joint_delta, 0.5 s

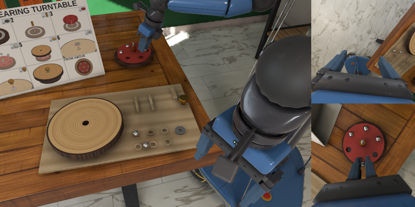R joints 37 -11 105 -11 -75 -149, 343 -466 75, 15 -34 -93, -92 -39 0, 17. L joints -5 18 97 5 -109 -168, 553 158 211, 10 -9 -99, 9 -99 10, 94. Torso joints 757. Base. Camera 760 265 584, -38 -60 -70, -84 55 -1

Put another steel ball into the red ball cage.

R571509447494542509510 B500500500
